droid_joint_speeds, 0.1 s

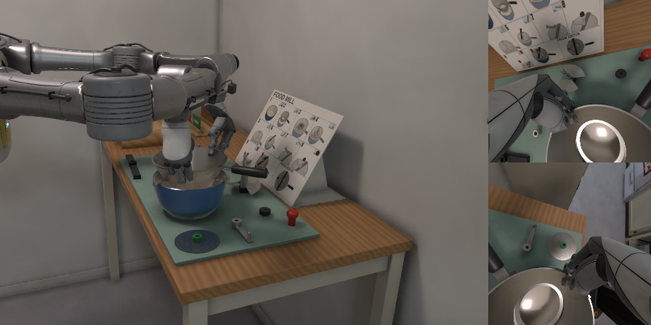R joints 70 73 -65 111 -91 91 -13, 525 -252 153, 23 48 -84, -32 -78 -54, 0, tips 17 43 134, 26 56 136, 8 57 135, -11 47 61. L joints 87 15 -64 52 -103 92 -100, 646 -121 155, -47 -26 -85, -76 -37 53, 0, tips 17 -43 133, 25 -57 135, 6 -57 134, -11 -47 61. Torso joints 743. Base. Camera 220 -1248 560, 40 85 -34, 91 -41 4

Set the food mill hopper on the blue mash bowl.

[-0.03, 0.01, -0.01, 0.03, -0.02, -0.02, 0.01, 1.00, 0.000, 0.000, 0.000, 0.000, 0.000, 0.000, 0.000, 0.000, 0.000, 0.000, 0.000, 0.000, -0.01, -0.01, -0.01, 0.00, -0.01, -0.01, 0.01, 1.00, 0.000, 0.000, 0.000, 0.000, 0.000, 0.000, 0.000, 0.000, 0.000, 0.000, 0.000, 0.000, 0.000, 0.000, 0.000, 0.00]
